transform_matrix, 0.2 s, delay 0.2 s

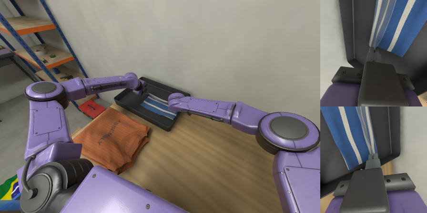R 606 122 891, 63 16 -76, 77 -13 62, 2. L 648 353 888, 55 -9 -83, -82 13 -56, 2. Base. Head 22 48. Camera 123 30 1406, 62 25 -74, 38 -93 0
right matrix: 0.000 0.775 0.632 0.606 0.978 -0.131 0.160 0.122 0.206 0.619 -0.758 0.891; gripper: 0.002
left matrix: -0.162 -0.816 0.554 0.648 -0.987 0.135 -0.090 0.353 -0.002 -0.562 -0.827 0.888; gripper: 0.002
base: 0.000 0.000 0.000
head: 0.385 0.836

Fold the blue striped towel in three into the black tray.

right matrix: 0.022 0.835 0.550 0.580 0.974 -0.141 0.175 0.127 0.223 0.532 -0.817 0.866; gripper: 0.005
left matrix: -0.162 -0.849 0.503 0.620 -0.987 0.138 -0.084 0.357 0.002 -0.510 -0.860 0.865; gripper: 0.003
head: 0.383 0.836
